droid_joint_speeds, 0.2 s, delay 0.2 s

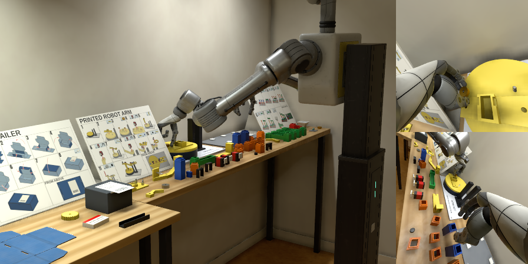R joints 30 51 -37 133 51 -74 20, 527 -157 192, 0 0 -100, 67 75 0, 43, tips 14 21 134, 26 80 135, 7 80 135, -11 43 71. L joints 41 38 -53 94 18 -84 82, 702 242 85, -1 1 -100, -89 -45 0, 26, tips 15 -29 134, 26 -72 136, 6 -71 135, -11 -43 67. Torso joints 803. Base. Camera -759 2057 604, 57 -80 -20, -82 -58 0

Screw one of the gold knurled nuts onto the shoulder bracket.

[-0.01, 0.00, -0.01, -0.01, -0.01, 0.01, -0.01, 0.59, 0.000, 0.000, 0.000, 0.000, 0.000, 0.000, 0.000, 0.000, 0.000, 0.000, 0.000, 0.000, 0.39, 0.50, -0.48, -0.14, 1.55, 1.40, -2.27, 0.76, 0.001, -0.005, 0.000, 0.000, 0.005, 0.000, 0.000, 0.007, 0.001, 0.000, 0.000, 0.009, 0.005, 0.000, 0.000, 0.00]
